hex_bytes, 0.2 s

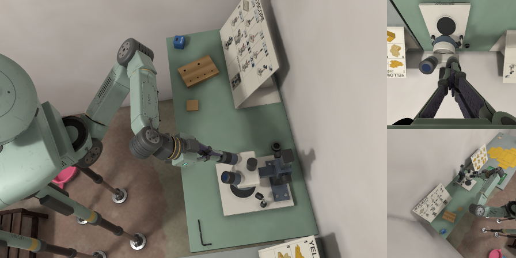R -33 998 366, 71 70 7, -11 1 99, 0. Base. Camera 1295, -9 90 42, 100 10 0

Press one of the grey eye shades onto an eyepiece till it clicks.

800800800800800800FFF800800800
